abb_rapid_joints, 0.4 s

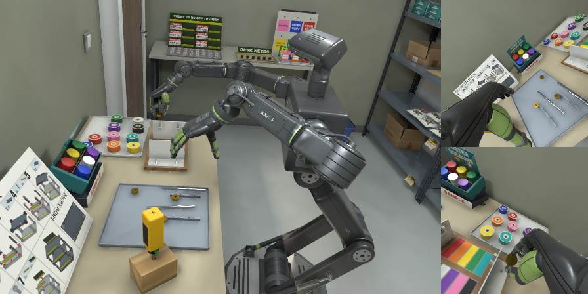R joints 88 46 -84 76 86 -56 27, 629 -218 977, -6 25 -97, 99 17 -1, 12, tips 15 26 124, 15 63 126, 6 44 66, -10 41 58, -21 41 53. L joints -1 110 28 123 98 -72 43, 393 325 1130, 0 0 -100, -100 0 0, 96, tips 15 12 123, 21 -106 124, 4 -106 125, -13 -107 122, -28 -104 102. Torso joints 388. Base. Camera 303 1178 1652, 2 -87 -50, -99 -8 9
T_ROB_R: MoveAbsJ [88.3,45.6,-83.6,76.5,86.2,-55.8,26.6], vmax, fine, tool0;
T_ROB_R: g_MoveTo 12.4;
T_ROB_R: Set_thumb [15.0,25.9,124.1];
T_ROB_R: Set_index [15.3,62.7,125.5];
T_ROB_R: Set_middle [6.4,43.9,65.6];
T_ROB_R: Set_ring [-10.2,41.3,58.2];
T_ROB_R: Set_little [-21.3,40.5,53.0];
T_ROB_L: MoveAbsJ [-0.9,109.8,28.4,122.6,97.6,-72.5,42.5], vmax, fine, tool0;
T_ROB_L: g_MoveTo 96.0;
T_ROB_L: Set_thumb [15.0,12.0,123.1];
T_ROB_L: Set_index [21.1,-105.6,124.2];
T_ROB_L: Set_middle [4.0,-106.2,125.3];
T_ROB_L: Set_ring [-12.6,-106.9,121.5];
T_ROB_L: Set_little [-28.1,-104.4,102.2];
Set_torso [387.7];
Set_base [0.0,0.0,0.0];

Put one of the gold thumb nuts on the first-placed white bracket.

T_ROB_R: MoveAbsJ [83.2,46.4,-86.4,77.3,83.4,-48.3,27.6], vmax, fine, tool0;
T_ROB_R: g_MoveTo 0.0;
T_ROB_R: Set_thumb [15.2,33.3,123.1];
T_ROB_R: Set_index [16.5,56.2,123.6];
T_ROB_R: Set_middle [6.3,43.9,65.5];
T_ROB_R: Set_ring [-10.5,41.6,57.8];
T_ROB_R: Set_little [-20.7,40.4,53.1];
T_ROB_L: MoveAbsJ [-0.8,109.8,28.5,122.6,97.6,-72.5,42.5], vmax, fine, tool0;
Set_base [0.0,0.3,0.0];
